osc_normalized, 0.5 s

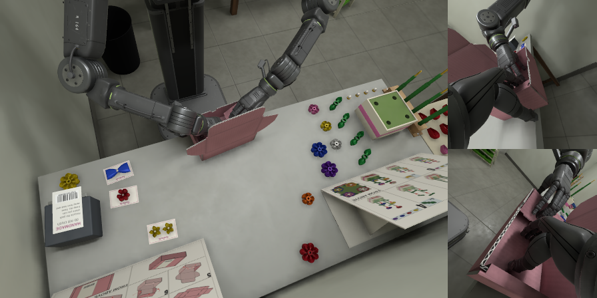R 445 -34 794, 0 0 -100, -6 100 0, 58, tips 12 4 105, 17 74 105, 3 76 105, -11 77 102, -23 77 91. L 414 85 823, 1 -22 -98, -32 92 -21, 69, tips 13 -3 106, 18 -83 106, 4 -86 105, -10 -87 102, -23 -82 89. Base. Camera 794 -175 1584, -32 19 -93, 34 94 7

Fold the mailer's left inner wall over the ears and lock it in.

[0.000, 0.000, 0.000, 0.000, 0.000, 0.000, -0.49, 0.000, 0.000, 0.000, 0.000, 0.000, 0.000, 0.000, 0.000, 0.000, 0.000, 0.000, 0.000, 0.000, 0.000, 0.000, 0.006, -0.001, -0.002, -0.003, 0.000, -0.028, -0.60, 0.000, -0.007, 0.000, 0.001, 0.007, -0.002, 0.001, 0.006, -0.002, 0.000, 0.000, 0.000, 0.000, 0.008, 0.002, 0.000, 0.000, 0.000]
